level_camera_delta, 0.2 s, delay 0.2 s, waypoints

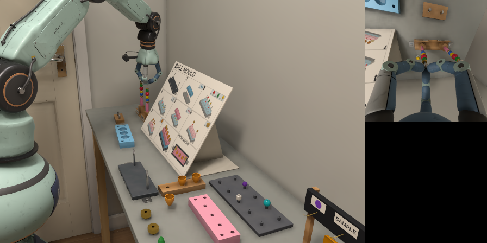R -141 352 1365, -5 99 11, 10 -11 99, 7, tips 0 -13 132, 10 6 131, -9 5 132. Base. Camera 514, 0 35 93, 100 -1 0

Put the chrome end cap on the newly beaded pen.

R500510501500500500493t500505497i492494493m504497497 B500500500
